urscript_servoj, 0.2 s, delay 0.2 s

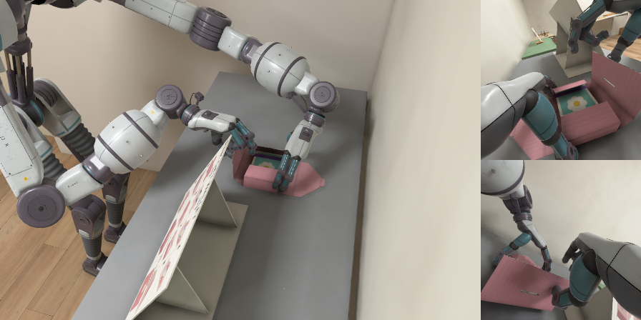R joints 40 20 -47 117 -36 -80 62, 695 -49 116, 57 -15 -81, 79 -20 59, 40, tips 22 17 145, 22 99 146, 8 54 93. L joints 84 14 -68 40 109 -79 -66, 805 17 22, -33 -9 -94, -7 100 -7, 119, tips 22 18 147, 30 -145 142, 5 -135 153. Torso joints 499. Base. Camera 956 -832 886, -23 68 -69, 95 30 -2
servoj([0.6949, 0.3519, -0.8165, 2.0411, -0.6284, -1.3997, 1.0760]) # right
rq_move(170) # right
set_thumb([0.022, 0.017, 0.145]) # right
set_index([0.022, 0.099, 0.146]) # right
set_middle([0.008, 0.054, 0.093]) # right
servoj([1.4702, 0.2434, -1.1928, 0.6905, 1.8954, -1.3835, -1.1496]) # left
rq_move(0) # left
set_thumb([0.022, 0.018, 0.147]) # left
set_index([0.030, -0.145, 0.142]) # left
set_middle([0.005, -0.135, 0.153]) # left
set_torso([0.499])
set_base([0.000, 0.000, 0.0000])

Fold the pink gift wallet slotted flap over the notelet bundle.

servoj([0.7567, 0.4282, -0.7917, 1.9938, -0.4252, -1.2127, 1.0289]) # right
set_thumb([0.021, 0.017, 0.146]) # right
set_middle([0.009, 0.054, 0.093]) # right
servoj([1.4690, 0.2419, -1.1934, 0.6862, 1.8950, -1.3845, -1.1532]) # left
set_thumb([0.022, 0.019, 0.147]) # left
set_index([0.029, -0.144, 0.143]) # left
set_middle([0.005, -0.136, 0.153]) # left
